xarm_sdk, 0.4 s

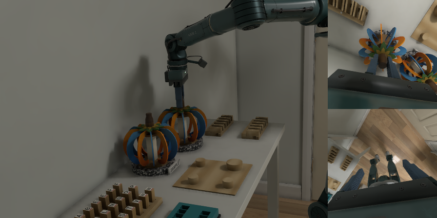R 345 -72 406, 0 0 -100, 0 -100 0, 110. L 315 622 158, 0 0 -100, -77 64 0, 25. Base. Camera -858 1257 518, 87 -42 -27, -46 -89 -8
right.set_servo_cartesian([345.2, -72.5, 406.1, -180.0, 0.0, -0.1])
right.set_gripper_position(850)
left.set_servo_cartesian([315.0, 622.1, 157.9, 179.9, 0.0, -130.0])
left.set_gripper_position(190)
base.move(0.0, 0.0, 0.0)

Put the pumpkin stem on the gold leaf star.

left.set_servo_cartesian([314.8, 620.7, 155.9, 179.8, -0.5, -153.0])
left.set_gripper_position(144)
base.move(-0.2, 0.1, 0.0)
